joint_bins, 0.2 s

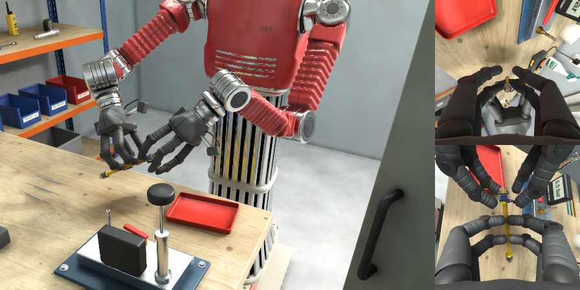R joints 53 25 -46 82 65 -67 26, 654 -67 88, 36 56 -74, 89 3 45, 0, tips 18 -9 128, 18 7 128, -18 8 128, -18 -8 128. L joints 38 -2 -18 90 -150 82 15, 638 -18 113, 48 -56 -68, 81 -2 59, 16, tips 18 15 147, 18 -17 147, -18 -17 147, -18 22 146. Torso joints 510. Camera 1240 379 537, -82 -33 -46, -40 92 5

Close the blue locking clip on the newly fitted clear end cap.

128 128 128 128 128 128 128 0 128 128 128 128 128 128 128 128 128 128 128 128 127 130 127 130 129 125 123 14 128 126 128 128 130 128 128 130 128 128 128 128 128
